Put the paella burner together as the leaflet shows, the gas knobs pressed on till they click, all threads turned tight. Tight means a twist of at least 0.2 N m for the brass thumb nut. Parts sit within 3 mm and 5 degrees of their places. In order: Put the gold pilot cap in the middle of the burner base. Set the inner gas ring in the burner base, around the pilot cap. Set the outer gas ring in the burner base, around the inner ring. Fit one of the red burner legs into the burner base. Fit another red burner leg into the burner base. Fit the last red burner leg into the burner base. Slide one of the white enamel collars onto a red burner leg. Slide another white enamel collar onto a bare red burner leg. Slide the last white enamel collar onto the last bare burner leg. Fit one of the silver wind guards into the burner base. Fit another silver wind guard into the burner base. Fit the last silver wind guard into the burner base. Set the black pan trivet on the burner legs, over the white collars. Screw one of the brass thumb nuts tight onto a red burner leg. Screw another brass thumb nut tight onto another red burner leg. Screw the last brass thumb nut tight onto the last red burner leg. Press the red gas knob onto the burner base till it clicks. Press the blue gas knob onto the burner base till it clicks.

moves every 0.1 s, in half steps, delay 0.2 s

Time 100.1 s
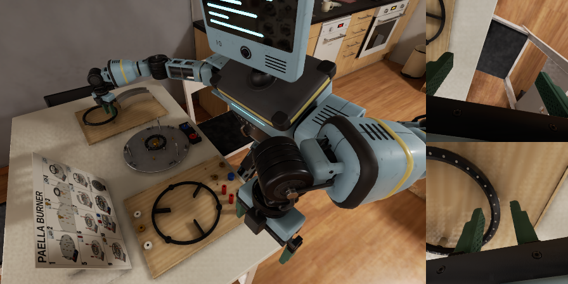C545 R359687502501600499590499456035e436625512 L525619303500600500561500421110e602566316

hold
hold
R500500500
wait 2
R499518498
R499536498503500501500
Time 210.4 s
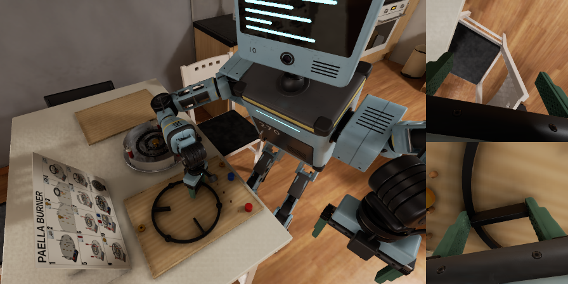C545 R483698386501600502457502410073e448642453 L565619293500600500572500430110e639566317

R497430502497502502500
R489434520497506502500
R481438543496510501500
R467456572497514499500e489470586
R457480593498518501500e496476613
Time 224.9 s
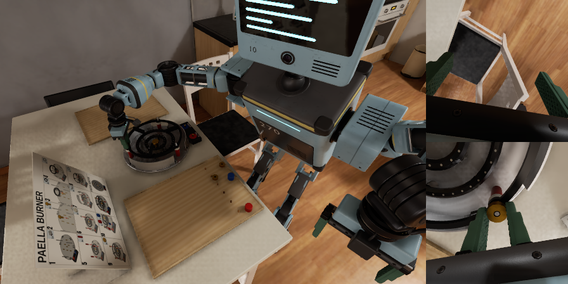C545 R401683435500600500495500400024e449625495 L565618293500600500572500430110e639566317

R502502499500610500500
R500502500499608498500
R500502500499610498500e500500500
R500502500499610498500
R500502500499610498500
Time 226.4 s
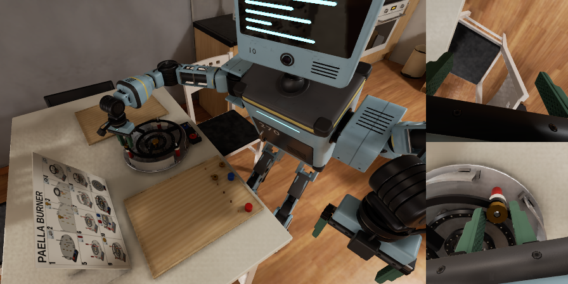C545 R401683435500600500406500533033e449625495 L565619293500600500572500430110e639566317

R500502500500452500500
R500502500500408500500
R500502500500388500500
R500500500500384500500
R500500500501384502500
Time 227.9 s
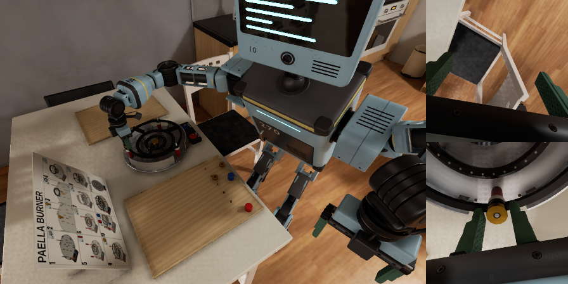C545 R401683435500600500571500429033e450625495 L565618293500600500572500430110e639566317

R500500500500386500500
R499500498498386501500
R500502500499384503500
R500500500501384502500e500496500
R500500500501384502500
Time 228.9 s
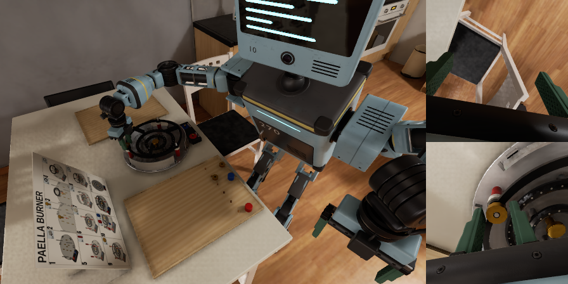C545 R401683435501600500514500599033e449625495 L565619293500600500572500430110e639566317

R500500500501392502500
R500502500500434500500
R500500500500478500467
R500500500
hold
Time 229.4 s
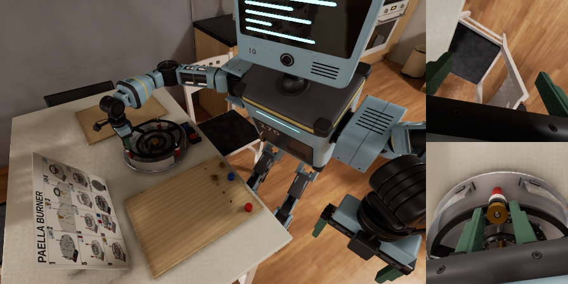C545 R401683435500600500435501576033e449625495 L565618293500600500572500430110e639566317

hold
R500500500500508500500
R500500500500548500500
R500500500500594500500
R500500500499612498500e500496500
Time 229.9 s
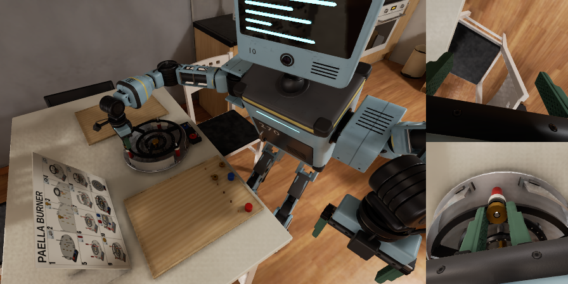C545 R401683435500600500441500581026e449625495 L565619293500600500572500430110e639566317

R500500500499614498500
R500500500500616500500
R500500500500616500500
R500500500499616498500e500496500
R500500500499616498500
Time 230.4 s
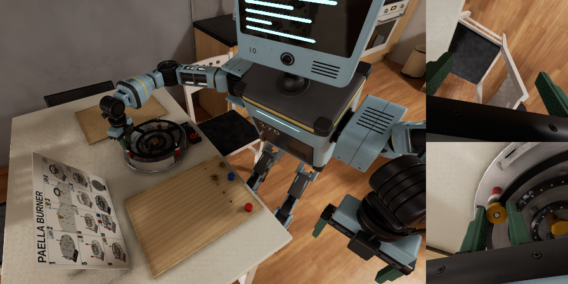C545 R401683435500600500542500591026e449625495 L565619293500600500572500430110e639566317

R500500500499614498500
R500500500502614499500
R500500500502616499500
R500500500499616498500e500498500
R500500500499616498500
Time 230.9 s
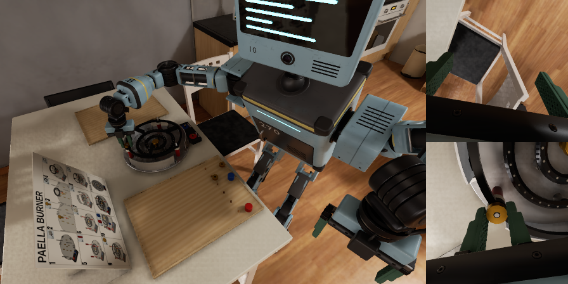C545 R401683435500600500600500503026e449625495 L565619293500600500572500430110e639566317

R500500500499616498500
R500500500499614498500
R500500500499614498500e500498500
R500500500499616498500
R502500499499616498500
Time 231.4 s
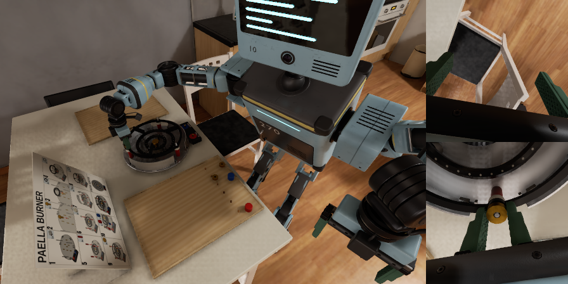C545 R401683435500600500548500412026e450626495 L565619293500600500572500430110e639565317

R502500499499616498500
R502500499499616498500e498494501
R502500499499614498500
R502500499499614498500
R500500500499616498500
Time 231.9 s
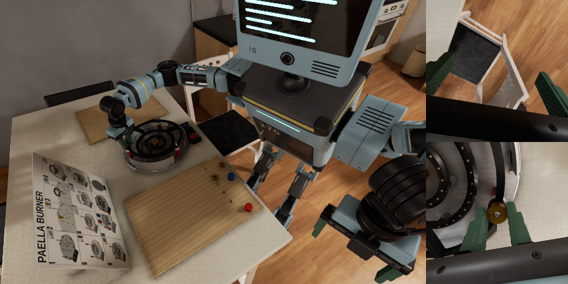C545 R401683435500600500442500418026e449625495 L565619293500600500572500431110e639566317

R500500500500616500500
R500500500500616500500
R500500500500608500500e500496500
R500500500500566500500
R500500500499522498500
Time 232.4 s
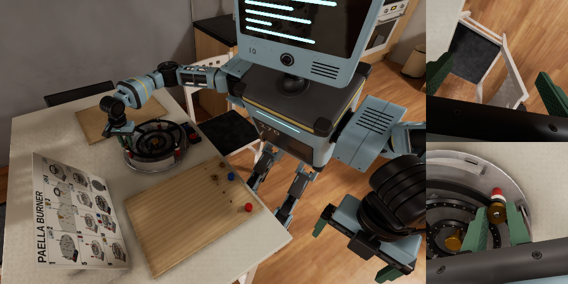C545 R401684435500600500401500514024e449626495 L565618293500600500572500430110e639566317

hold
R500500500500500500500
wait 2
R500500500500500500510
R500500500500500500509
hold
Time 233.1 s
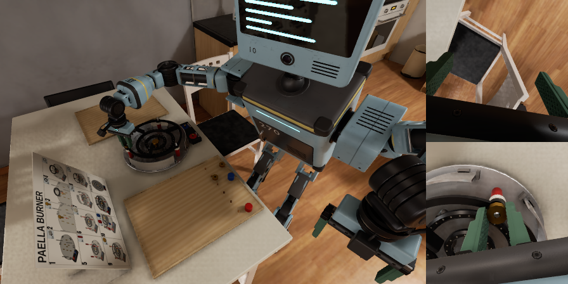C545 R401684435500600500406500533024e449625495 L565619293500600500572500430110e639566317

hold
R500500500500492500500
R500500500500450500500
R500500500500406500500
R500500500500388500500
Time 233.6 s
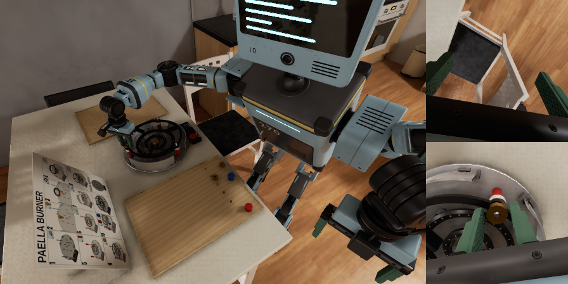C545 R401684435500600500403500526033e449625495 L565619293500600500572500430110e639566317

R500500500500386500500
R500500500500384500500e500494500
R500500500501384502500
R500500500499384503500
R502502499500384500500
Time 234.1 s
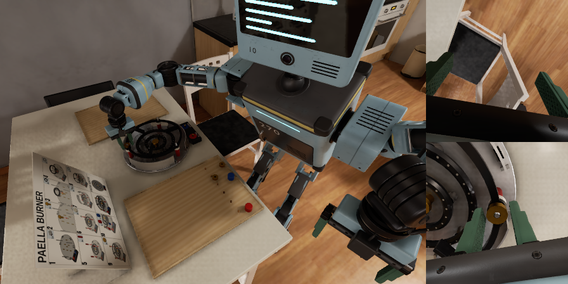C545 R401683435501600500431500428033e449626495 L565618293500600500572500430110e639566317

R500500500500386500500
R500500500500386500500e500494500
R500500500500386500500
R500498500500384500500
R501502502501384502500
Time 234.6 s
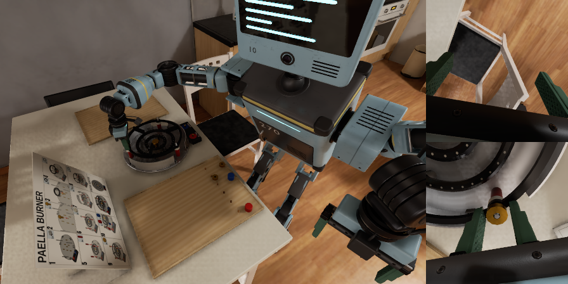C545 R401684435500600499534499406033e450625495 L565618293500600500572500430110e639566317

R500500500499384503500
R499500498500384500500e500494500
R500500500500386500500
R500498500500386500500
R501500502501384502500
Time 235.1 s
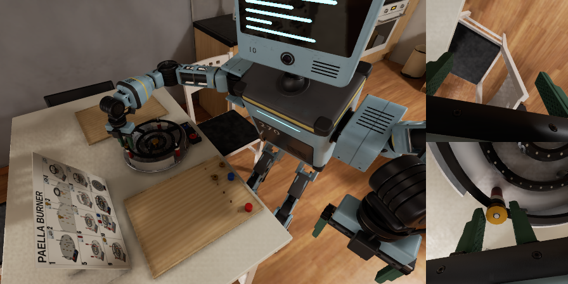C545 R401684435501600500599499488033e449625495 L565619293500600500572500431110e639566317

R500500500499384503500
R500500500498384501500
R500502500500384500500e499494498
R500500500501386502500
R500498500501386502500
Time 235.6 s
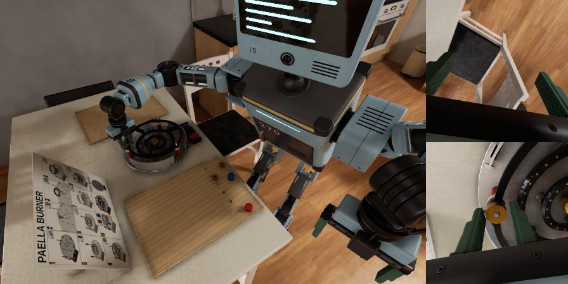C545 R401684435501600499555500584033e450626495 L565618293500600500572500430110e639566317

R500500500500384500500
R497500499500384500500
R500500500498392501500
R500502500498434501500
R500500500500478500467
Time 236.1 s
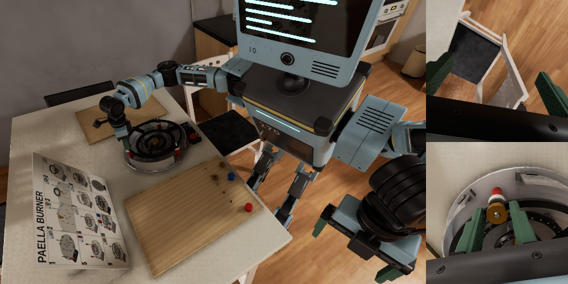C545 R401683435500600500450500587033e449625495 L565619293500600500572500430110e639566317

hold
hold
hold
R500500500500508500500e499494498
R500500500500550500500e500494500
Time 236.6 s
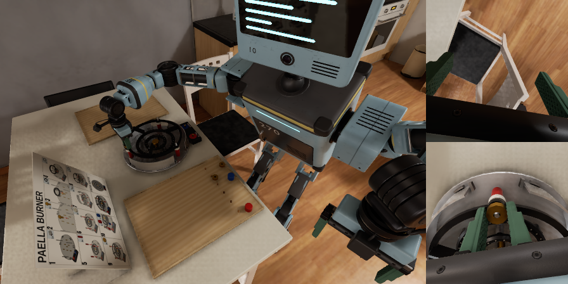C545 R401684435501600500435501576026e449626495 L565619293500600500572500430110e639566317

R500500500500594500500
R500500500500612500500
R500500500500614500500
R500500500499616498500e500498500
R500500500499616498500
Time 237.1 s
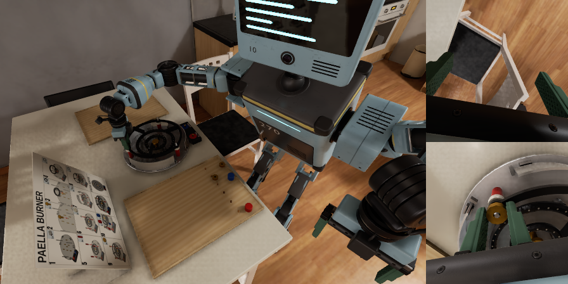C545 R401684435500600500499500600026e450625495 L565619293500600500572500430110e639566317

R500500500499614498500
R500500500500614500500
R500500500500616500500e499498498
R500500500499616498500
R500500500499616498500
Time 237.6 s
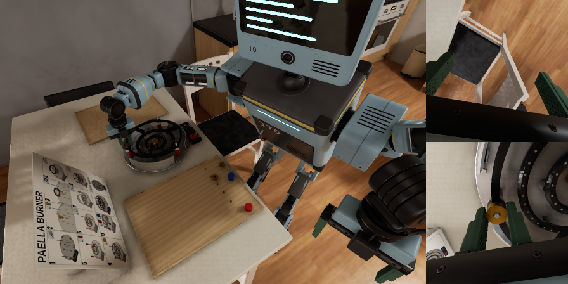C545 R401684435500600500589500546026e450626495 L565619293500600500572500430110e639565317

R500500500501616497500e499498498
R500500500501616497500
R500500500499616498500
R500500500499614498500
R500500500499616498500e500498500
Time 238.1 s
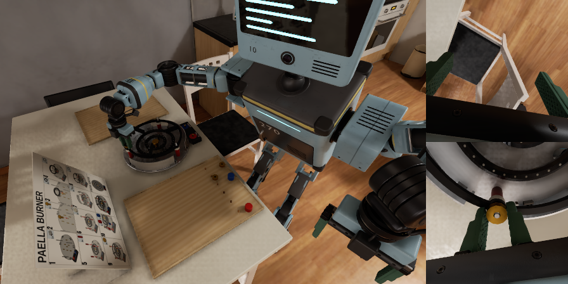C545 R401684435500600500581500441026e449625495 L565619293500600500572500431110e639566317

R500500500499616498500
R502500499499616498500
R502500499499616498500
R502500499499614498500e499498498
R502500499499616498500
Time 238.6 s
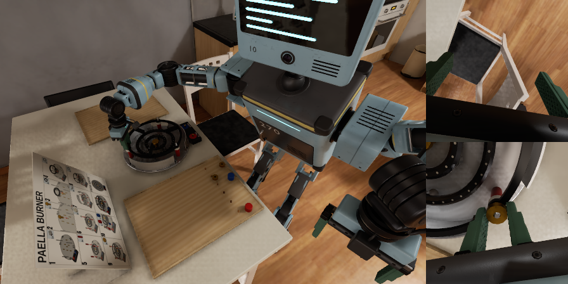C545 R401684435500600500483500401026e450626495 L565619293500600500572500430110e639565317

R502500499499616498500
R502500499499614498500
R502500499500616500500e498494501
R502500499500616500500
R500500500499608498500
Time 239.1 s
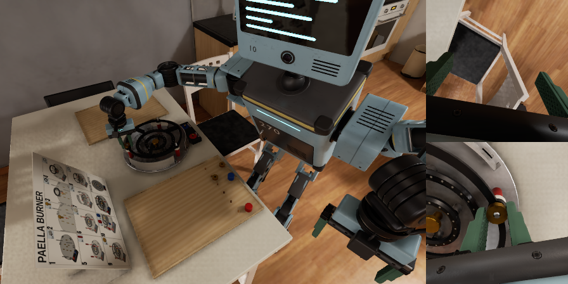C545 R401684435500600500404500471026e450626495 L565619293500600500572500430110e639565317

R500500500499566498500
R500500500500522500500
hold
hold
R500500500500500500510
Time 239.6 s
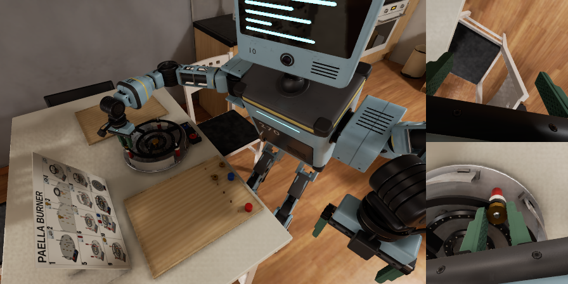C545 R401684435500600500406500533026e449626495 L565618293500600500572500430110e639566317

R500500500500500500507
hold
R500500500
R500500500500492500500
R500500500500450500500
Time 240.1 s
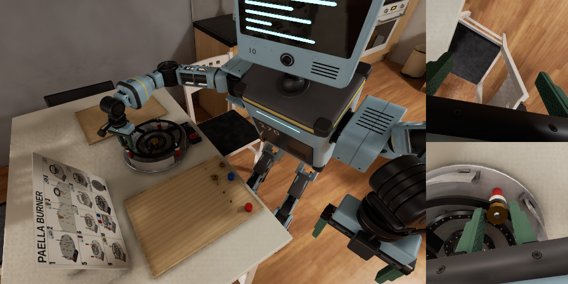C545 R401684435500600499406500533033e449626495 L565619293500600500572500430110e639566317

R500500500500406500500
R500500500500388500500
R500500500500386500500e500492500
R500500500501386502500
R500498500499386503500
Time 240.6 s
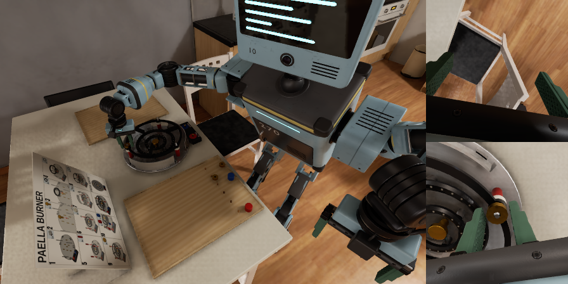C545 R401684435501600500407501464033e449626495 L565618293500600500572500430110e639566317

R501500502500384500500
R500500500500384500500
R500500500500384500500
R500500500500384500500e500494500
R499500498501386502500
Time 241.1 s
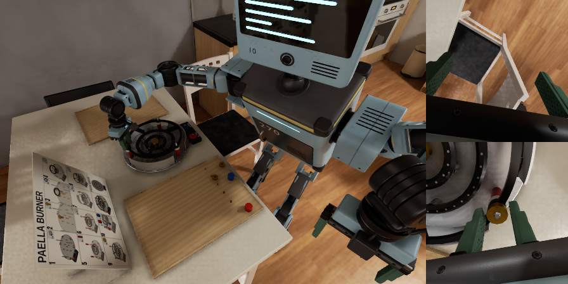C545 R401684435500600499490499400033e449626495 L565619293500600500572500430110e639566317

R500500500501386502500
R501502502500384500500
R500500500500384500500
R500500500500384500500
R500500500500384500500e500492500
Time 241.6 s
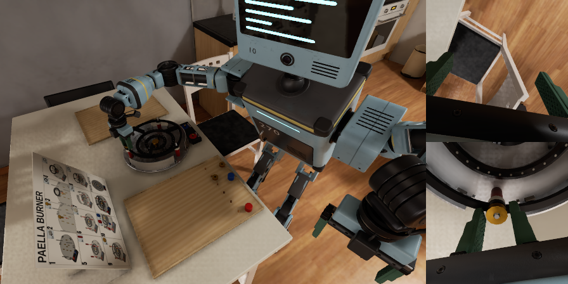C545 R401684435500600500585499447033e449625495 L565619293500600500572500430110e639566317

R500500500498386501500
R500500500499386503500
R500502500501384502500
R500498500500384500500
R500498500500384500500
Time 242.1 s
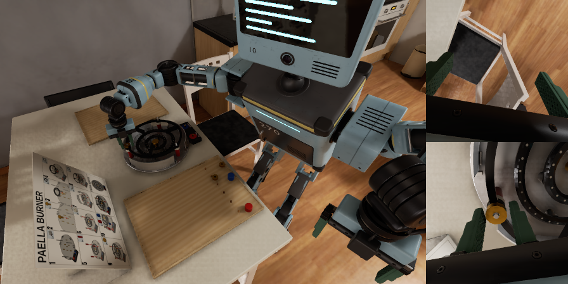C545 R401684435500600500586500552033e449625495 L565619293500600500572500430110e639566317

R500500500501384502500e500496500
R500502500499384503500
R500500500498386501500
R500500500500386500500
R500500500500392500500
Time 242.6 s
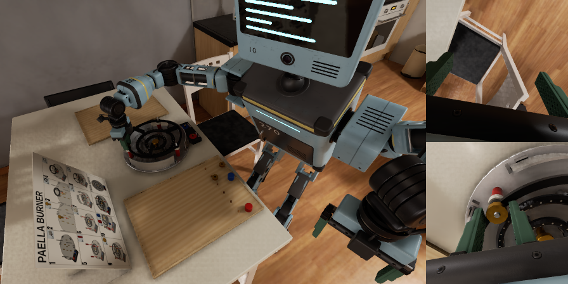C545 R401684435500600500491500600033e449625495 L565619293500600500572500430110e639566317

R500500500500432500500e500494500
R500500500500478500467
hold
hold
hold
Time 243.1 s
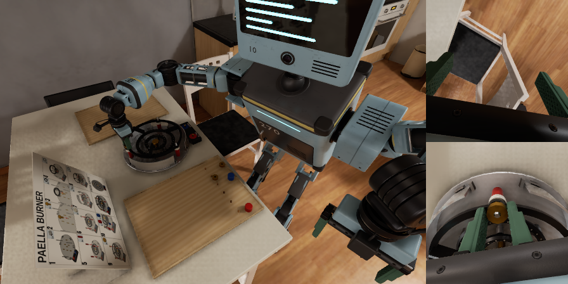C545 R401684435500600499435501576026e449625495 L565618293500600500572500430110e639566317

R500502500500508500500
R500502500500548500500
R500502500500594500500
R500502500500612500500
R500502500499616498500
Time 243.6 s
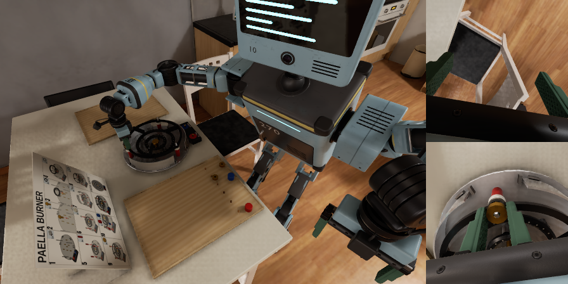C545 R401684435500600499456501590026e449625495 L565619293500600500572500430110e639566317

R500502500499616498500e499498498
R500502500499616498500
R500502500499614498500
R500502500501616497500
R500502500502616499500e499496498
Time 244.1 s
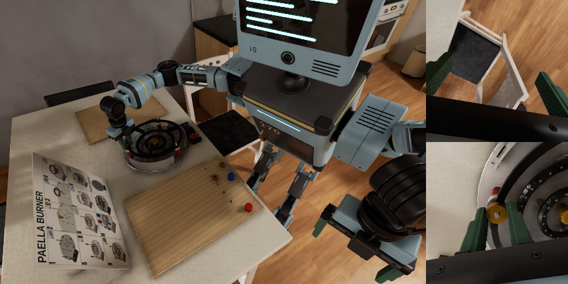C545 R401684435500600499561500580026e450625495 L565618293500600500572500430110e639565317

R500502500502616499500
R500502500499616498500
R500502500499616498500
R500502500499616498500
R500502500501616497500e500494500
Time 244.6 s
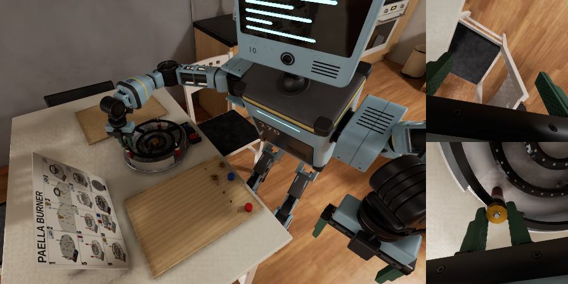C545 R401684435500600499598500481026e449625495 L565618293500600500572501430110e639566317

R500502500501616497500
R500500500499614498500
R500500500499616498500
R502500499499616498500
R502500499500616500500
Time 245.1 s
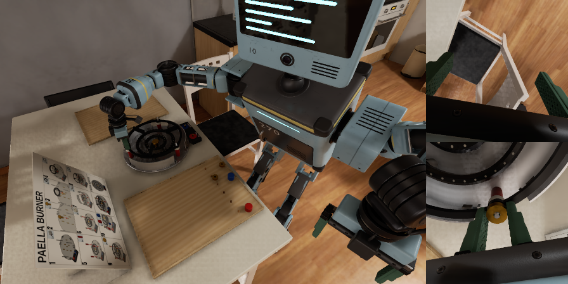C545 R401684435500600500527500404026e449625495 L565618293500600500572500430110e639566317

R502502499500616500500e501496502
R502502499499614498500
R502502499499614498500
R502502499500616500500
R502502499500616500500
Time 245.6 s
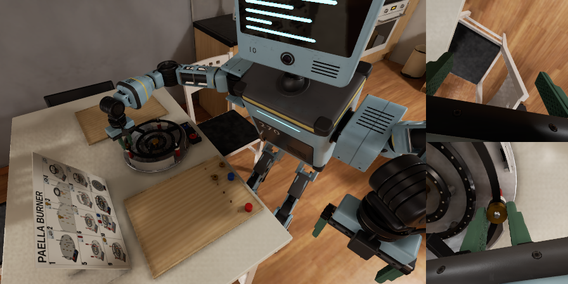C545 R401684435500600500426500433026e449625495 L565618293500600500572500430110e639566317

R502500499499616498500e500498500
R502500499499608498500
R502500499499566498500
R500500500500522500500
hold
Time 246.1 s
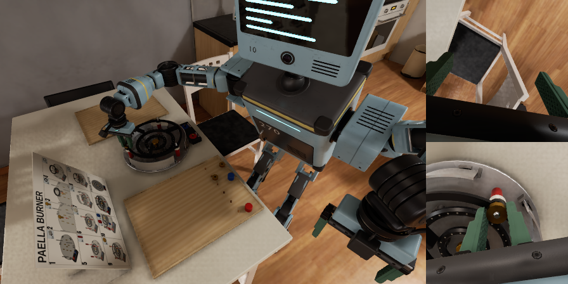C545 R401684435500600500404500529026e450626495 L565618293500600500572500430110e639566317

hold
R500500500500500500510
R502500499500500500507
hold
hold
R498500501500492500500
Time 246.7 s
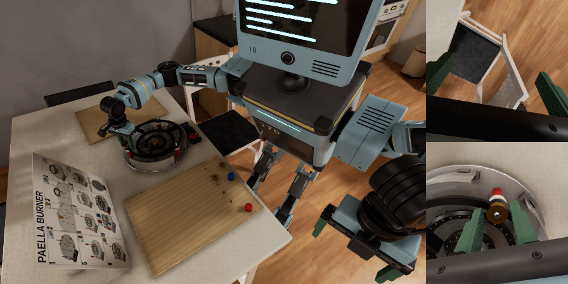C545 R401684435500600500406500533033e450626495 L565619293500600500572500430110e639566317

R498500501500454500500
R500500500500412500500
R500500500500394500500e499496498
R500500500500392500500
R499500498500390500500
